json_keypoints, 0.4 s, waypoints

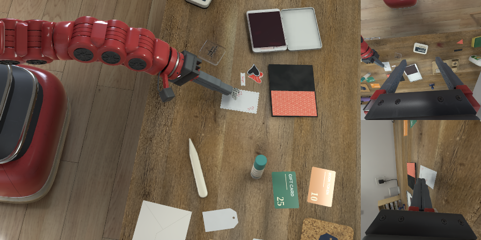R 803 -79 796, 85 -1 -53, -53 0 -85, 0. L 676 225 1051, 0 0 -100, 0 100 0, 80. Camera 791 -728 2037, -6 41 -91, 99 15 0
{"right": {"points": [701.6, -78.0, 859.8, 808.5, -79.0, 804.3, 797.8, -79.0, 787.4]}, "left": {"points": [676.6, 225.0, 1170.5, 676.4, 274.9, 1050.5, 676.4, 174.9, 1050.6]}}

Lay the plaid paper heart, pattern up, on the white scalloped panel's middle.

{"right": {"points": [706.5, -79.0, 856.0, 813.4, -79.6, 800.5, 802.7, -79.6, 783.6]}, "left": {"points": [676.7, 225.1, 1170.5, 676.3, 275.1, 1050.5, 676.3, 175.1, 1050.5]}}
